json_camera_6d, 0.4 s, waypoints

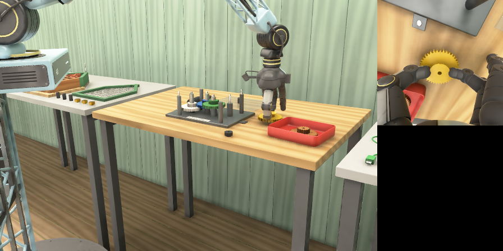R 295 -39 1276, 5 94 34, 39 -33 86, 34, tips 0 -31 157, 30 104 172, 0 27 160, -30 104 171. Base. Camera 387, -3 -95 -30
{"arm": {"position": [0.295, -0.039, 1.276], "rotation": [-0.921, -0.089, 0.379, 0.386, -0.331, 0.861], "gripper": 0.034, "thumb": [0.000, -0.031, 0.157], "index": [0.030, 0.104, 0.172], "middle": [0.000, 0.027, 0.160], "ring": [-0.030, 0.104, 0.171]}, "base": [0.000, 0.000, 0.000]}

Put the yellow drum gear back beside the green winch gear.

{"arm": {"position": [0.276, -0.081, 1.269], "rotation": [-0.932, -0.080, 0.354, 0.360, -0.334, 0.871], "gripper": 0.020, "thumb": [0.000, -0.027, 0.156], "index": [0.030, 0.099, 0.175], "middle": [0.000, 0.019, 0.157], "ring": [-0.030, 0.095, 0.176]}, "base": [0.000, 0.000, 0.000]}
